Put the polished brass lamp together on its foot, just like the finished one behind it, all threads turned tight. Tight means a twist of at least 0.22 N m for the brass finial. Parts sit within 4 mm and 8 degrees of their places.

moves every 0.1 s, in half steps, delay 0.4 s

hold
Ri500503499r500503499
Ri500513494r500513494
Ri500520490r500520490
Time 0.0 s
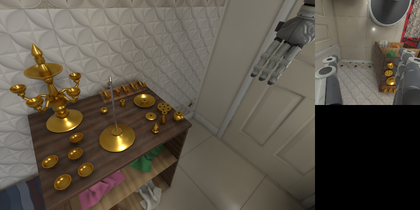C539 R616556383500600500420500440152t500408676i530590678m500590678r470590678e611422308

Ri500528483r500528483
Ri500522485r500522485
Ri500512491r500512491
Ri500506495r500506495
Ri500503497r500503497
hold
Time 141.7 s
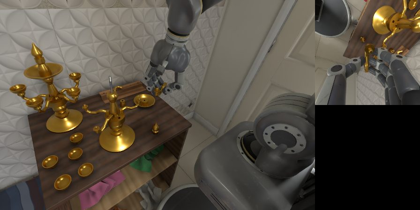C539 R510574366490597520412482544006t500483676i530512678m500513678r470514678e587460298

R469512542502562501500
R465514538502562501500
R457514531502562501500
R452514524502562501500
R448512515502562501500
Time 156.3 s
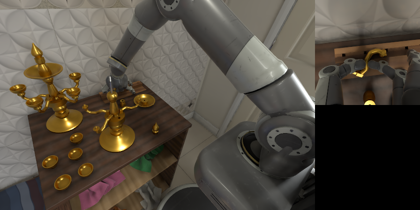C539 R448634438478588541588500547004t500483658i530607670m500511660r470605671e515505360

Rt500510494m500485491
Ri500500499m500484490
Rt500511494m500483490
Rt500512493i500499501m500482489r500499500
Ri500499501m500481489
Ri500498502m500481488r500498501
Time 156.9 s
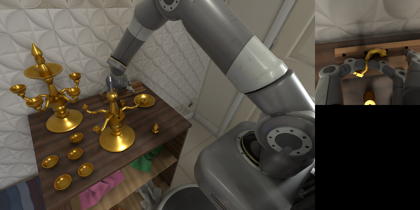C539 R448634438478588542588500547004t500484658i530602672m500511660r470604672e515505360

Rt500513492i500497502m500480487r500496502
R500500500m500479487r500495503
R500494500t500514491i500497501m500479486
R500486500i500497501m500478485r500494503
R500480500
R500480500t500515491i500498501r500497501
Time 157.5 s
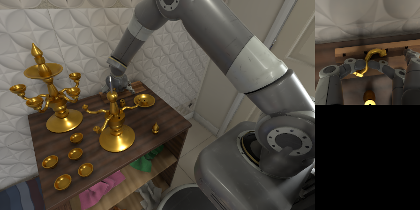C539 R448634438478588542588500547004t500484658i530600674m500511661r470604672e515505360

R500480500i500498501r500497501
R502480501
R502480501
R502484501
R500490500
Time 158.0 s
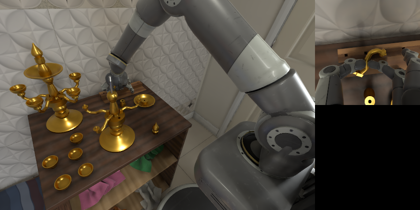C539 R448630438478588541588500547004t500484659i530597675m500511661r470597675e516503359

hold
hold
hold
R503490499499494497500
R509480496499488497500
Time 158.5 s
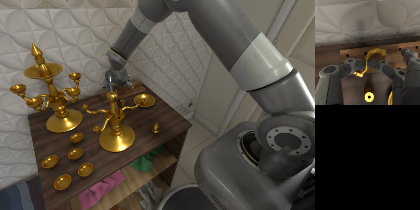C539 R448626438478588541588500547004t500484659i530596676m500511661r470595676e518500359

R528470486497478496500
R548466476495468493500
R560466471493458492500
R567474466494450490500
R567482466495446488500e603472541
R565486465495444488500e598484541
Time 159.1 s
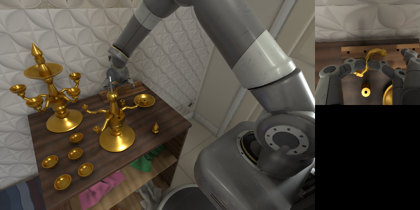C539 R451623436476589539583499555004t500484659i530595676m500511661r470595676e523496360

R564492467496446486500e589490534
R561498468498446487500
R557502468498444487500
R556504469501446487500
R556508469502446488500
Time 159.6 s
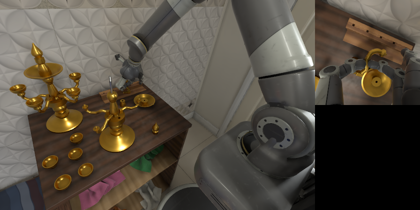C539 R468616427471593523550494587004t500484659i530595676m500511661r470595676e548487369

R556510469502446488500
R555512471504446489500
R553512470506446490500
R554514468509448489500
R554516468509448491500
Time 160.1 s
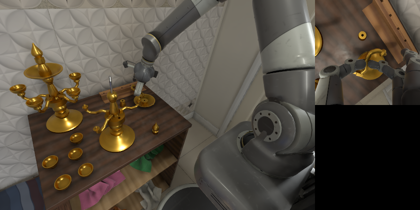C539 R484617418474596511500489599004t500484659i530595676m500511661r470595676e565485373

R554518468509448491500e535496499
R556518469511448492500
R556520469510448494500
R555520467509448496500
R561524465511450497500
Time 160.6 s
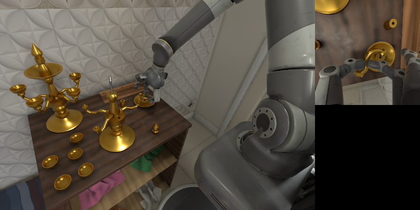C539 R499621410480598506450484585004t500484659i530595676m500511661r470595676e575484373

R565526465513450498500
R567528462512450500500
R570532461511450501500
R562532466509460500500
R545528473506472501500
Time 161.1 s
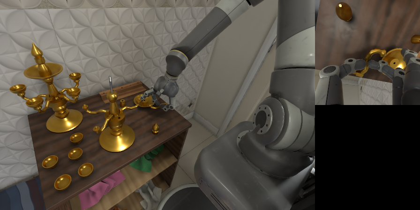C539 R515627401481598507415480548004t500484659i530595676m500511661r470595676e584481371

R523516483502486501500
R509504496500496500500
hold
hold
hold
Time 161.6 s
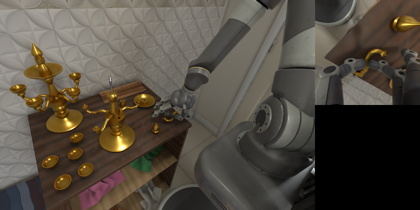C539 R531635391477597508403476508004t500484659i530595676m500511661r470595676e587479368

R500500500
R500504500t500512492i500499501m500481487r500499501
R500512500496498500500t500509494m500484490
R500516500t500508495m500487492
R502514501497498501500t500507496i500499500m500488493e514518519
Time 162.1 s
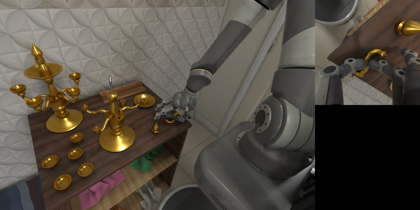C539 R532636391476597508403476506004t500484659i530595676m500511661r470595676e587479368

R498508499t500506496m500490494e509512512
Rm500491494e503504504
Rt500505497m500491495
Rm500492495
hold
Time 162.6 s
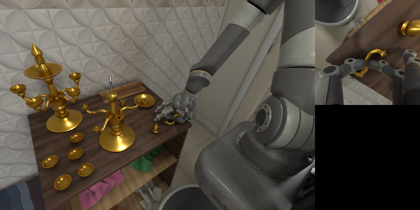C539 R532639391476597505403476505004t500484659i530594677m500511661r470595677e590483372

Rt500503498m500496497
Rt500501500m500499500
Rt500498500m500501500
Rt500497500m500503500
Rt500495500m500504500
Rt500492500i500513494m500510500r500513493
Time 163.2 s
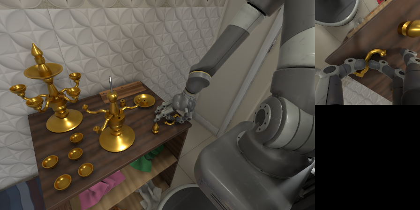C539 R532639391476597505403476505004t500484659i530594677m500511661r470594677e590484372

Rt500494499i500520489r500517491
Ri500523486m500506499r500519489
Rt500499499r500515489
Ri500511491r500511492
Ri500507494r500509492
